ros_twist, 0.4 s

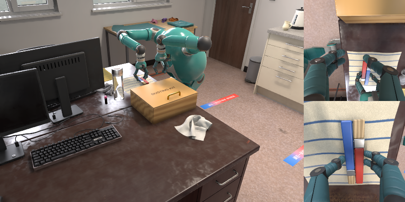R 428 58 32, 0 0 -100, -100 4 0, 42, tips 0 -30 145, 12 29 146, -12 29 146. L 366 229 137, 1 -1 -100, 100 -7 1, 43, tips 0 30 146, 12 -30 147, -12 -30 147. Base. Camera 1302 1485 810, -49 -71 -51, -83 56 1

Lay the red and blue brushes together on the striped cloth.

right_twist: {linear: {x: 0.000, y: 0.006, z: -0.008}, angular: {x: 0.00, y: 0.00, z: 0.00}}
right_gripper: {position: 0.027}
right_thumb: {thumb_x: 0.000, thumb_y: 0.000, thumb_z: 0.000}
right_index: {index_x: 0.000, index_y: 0.000, index_z: 0.000}
right_middle: {middle_x: 0.000, middle_y: 0.000, middle_z: 0.000}
left_twist: {linear: {x: 0.001, y: -0.003, z: -0.005}, angular: {x: 0.00, y: 0.01, z: 0.04}}
left_gripper: {position: 0.040}
left_thumb: {thumb_x: 0.000, thumb_y: 0.001, thumb_z: 0.000}
left_index: {index_x: 0.000, index_y: -0.001, index_z: 0.000}
left_middle: {middle_x: 0.000, middle_y: -0.001, middle_z: 0.000}
cmd_vel: {linear: {x: 0.000, y: 0.000}, angular: {z: 0.000}}
